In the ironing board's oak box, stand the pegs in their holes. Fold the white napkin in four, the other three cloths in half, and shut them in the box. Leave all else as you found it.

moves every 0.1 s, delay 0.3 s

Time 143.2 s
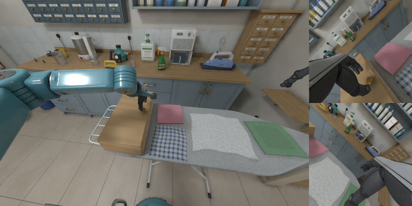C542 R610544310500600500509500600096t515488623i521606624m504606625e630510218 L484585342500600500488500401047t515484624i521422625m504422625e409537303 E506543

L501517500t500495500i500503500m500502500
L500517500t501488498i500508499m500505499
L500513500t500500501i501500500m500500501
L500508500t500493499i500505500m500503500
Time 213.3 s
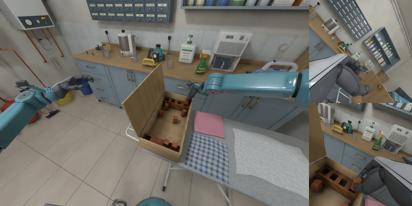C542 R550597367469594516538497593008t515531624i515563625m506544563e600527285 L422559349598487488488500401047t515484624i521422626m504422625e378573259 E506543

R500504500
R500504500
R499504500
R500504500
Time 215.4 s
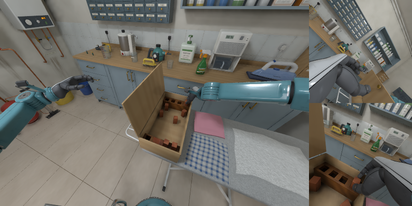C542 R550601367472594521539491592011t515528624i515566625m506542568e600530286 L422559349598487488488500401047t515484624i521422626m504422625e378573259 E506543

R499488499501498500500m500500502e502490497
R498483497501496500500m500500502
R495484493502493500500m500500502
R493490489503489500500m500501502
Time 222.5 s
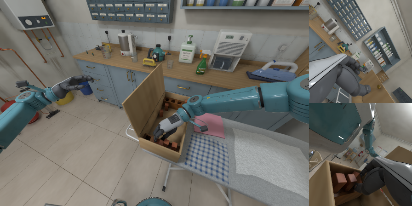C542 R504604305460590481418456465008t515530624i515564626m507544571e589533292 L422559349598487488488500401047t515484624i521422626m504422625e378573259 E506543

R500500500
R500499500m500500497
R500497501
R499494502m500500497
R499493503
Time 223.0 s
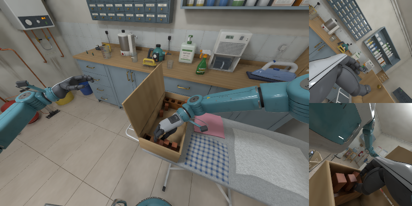C542 R504604305460590481418456465008t515531624i516564626m507544568e589533292 L422559349598487488488500401047t515484624i521422626m504422625e378573259 E506543

R498493503499500500500
R498495503496501498500m500501498
R498497503493502495500
R498498503490503493500
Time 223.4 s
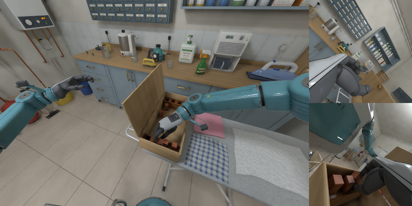C542 R504602306460590481418456465008t515531624i516564626m507544564e589531292 L422559349598487488488500401047t515484624i521422626m504422625e378573259 E506543

R498498504488504492500e491499503
R498499503488504492500e490502504
R498500503488504492500e490504504
R497499503488504491500
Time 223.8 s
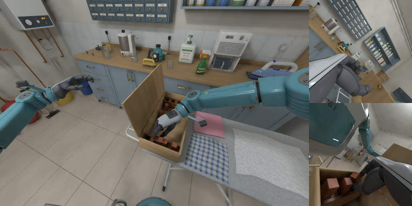C542 R503601307466590472413458473009t515531624i516564626m507545562e585530293 L422559349598487488488500401047t515484624i521422626m504422625e378573259 E506543

R497499503488505491500e489502504
R498500503488505492500
R499501503487504492500e492510503
R498501502487504492500
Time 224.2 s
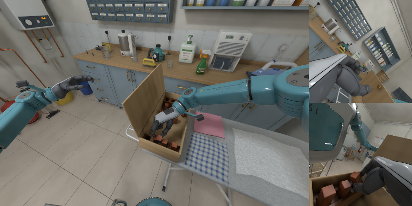C542 R503600308474588460408465484009t515531624i516564626m507545562e581530295 L422559349598487488488500401047t515484624i521422626m504422625e378573259 E506543

R498502502488504492500e493511502
R499503502488504492500e493512502
R499503502488504491500e493513502
R499503502488504491500
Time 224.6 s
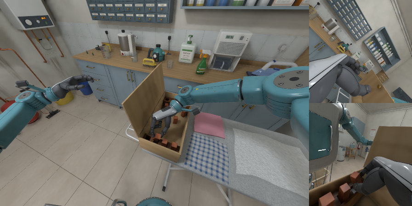C542 R502600308482581444403476497009t515531624i516564626m507545562e576534296 L422559349598487488488500401047t515484624i521422626m504422625e378573259 E506543

R499502501488504492500e493512501
R499502501489504493500
R500503501491503494500e494512501
R499504501494502496500
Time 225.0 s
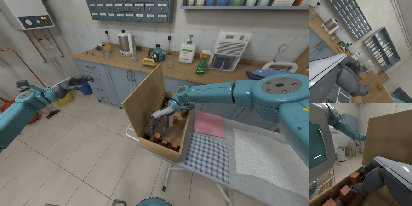C542 R502601309488571431401489506009t515531624i516564626m507545562e573539297 L422559349598487488488500401047t515484624i521422626m504422625e378573259 E506543

R499504500497501498500
R500502500499501499500e501505500
hold
R500500500500500500500
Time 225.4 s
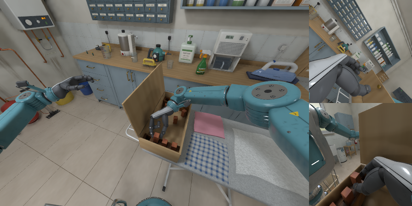C542 R502602309490563423401498510009t515531624i516564626m507545562e571543297 L422559349598487488488500401047t515484624i521422626m504422625e378573259 E506543

R500500500
hold
R500501500500502500500
R501503500500505500500
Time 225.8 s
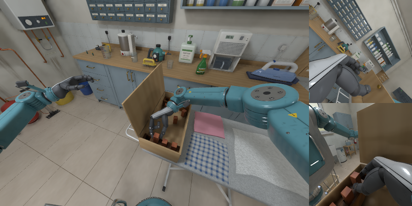C542 R502602309490563423401498511009t515531624i516564626m507545562e572544297 L422559349598487488488500401047t515484624i521422626m504422625e378573259 E506543

R501505500500505500500
R501505500
R500505501
R500505501
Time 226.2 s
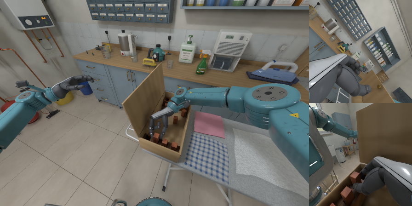C542 R502603309487563423401498515009t515531624i516564626m507545562e574544296 L422559349598487488488500401047t515484624i521422626m504422625e378573259 E506543

R500504500
R500504500
R500504500
R500504500
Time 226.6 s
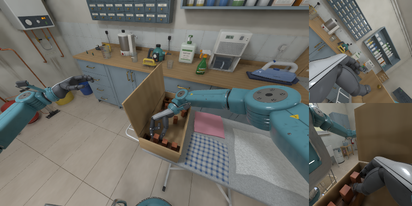C542 R502605309486563424401498516009t515531624i516564626m507545562e574545296 L422559349598487488488500401047t515484624i521422626m504422625e378573259 E506543

R500503500
R500502500
R500501500
hold
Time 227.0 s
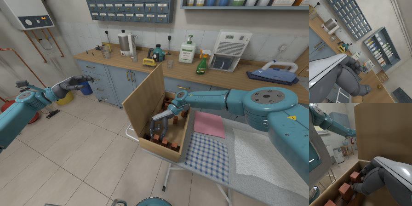C542 R502607309486563424401498516009t515531624i516564626m507545562e573546296 L422559349598487488488500401047t515484624i521422626m504422625e378573259 E506543

hold
Rt501505499i501494499
Rt500501500i500499500
Rt500499500i500501500
Rt500498500i500501500
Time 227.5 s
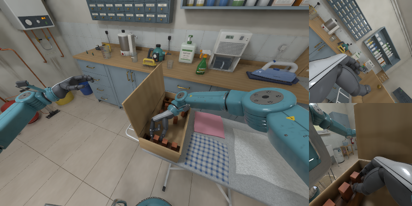C542 R502607309486563424401498516009t515531624i516564626m507545562e573546296 L422559349598487488488500401047t515484624i521422626m504422625e378573259 E506543

Rt500498500i500502500
Rt500498500
Rm500499502
Rm500499506
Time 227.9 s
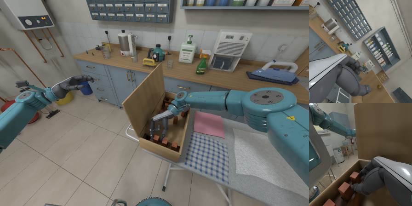C542 R502607309486563424401498516011t515529624i515566626m507545562e573546296 L422559349598487488488500401047t515484624i521422626m504422625e378573259 E506543

Ri500500499m500500507
Rm500500506
Rm500498504
Rm499499504
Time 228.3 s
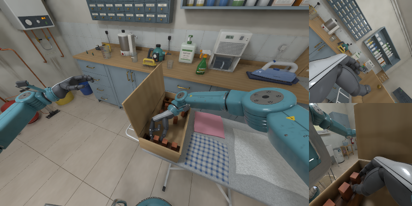C542 R502607309486563424401498516013t515527624i515567626m507544566e573546296 L422559349598487488488500401047t515484624i521422626m504422625e378573259 E506543

hold
hold
R501498503m500501502
R503495506t501499500
R505490511500501500500
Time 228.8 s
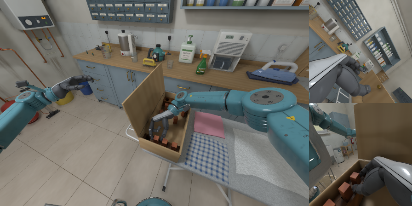C542 R502607309486563424401498516013t515527624i516568625m506543573e573546296 L422559349598487488488500401047t515484624i521422626m504422625e378573259 E506543

R506488514501503501500
R508490514503507503500
R509494511504510505500
R510496508505513506500
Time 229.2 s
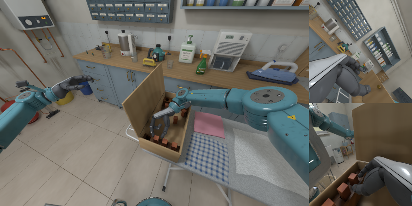C542 R503604312485563424402498517014t515526624i516568625m506543574e573546296 L422559349598487488488500401047t515484624i521422626m504422625e378573259 E506543

R510498507506514506500
R510499506506515506500
R510499506505516506500
R510499507505517505500
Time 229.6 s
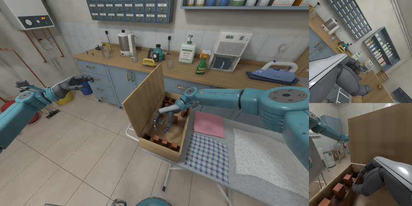C542 R507602318467567433407488535014t515526624i516568625m506544574e585544293 L422559349598487488488500401047t515484624i521422626m504422625e378573259 E506543

R510499507505517504500
R510500506504517503500
R510500506503517502500
R509499506503517501500
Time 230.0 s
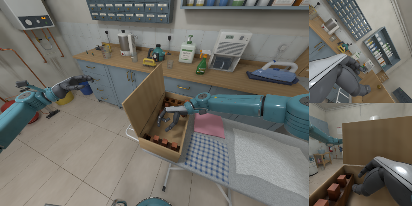C542 R510602321447568449419478554014t515526624i516568625m506544574e598545287 L422559349598487488488500401047t515484624i521422626m504422625e378573259 E506543

R509499507502517500500
R509499507502517499500
R509499507501517498500
R509499506501517498500
